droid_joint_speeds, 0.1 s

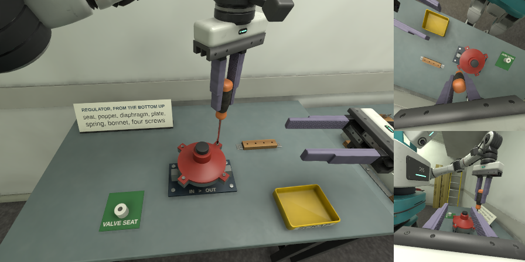R joints 5 66 -5 105 155 -74 96, 374 -201 240, 0 100 0, 100 0 0, 70. L joints 110 -4 -89 60 -72 100 -79, 478 -60 250, 1 0 -100, -58 81 0, 29. Torso joints 369. Base. Head 0 46. Camera 150 0 489, 70 0 -72, 0 -100 0

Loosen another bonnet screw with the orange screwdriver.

[-0.01, 0.00, 0.00, 0.00, 0.00, 0.00, 0.00, 0.45, 0.08, -0.01, -0.14, -0.04, 0.17, -0.06, 2.14, 1.00, 0.001, 0.000, 0.000, 0.00, 0.00, 0.00]
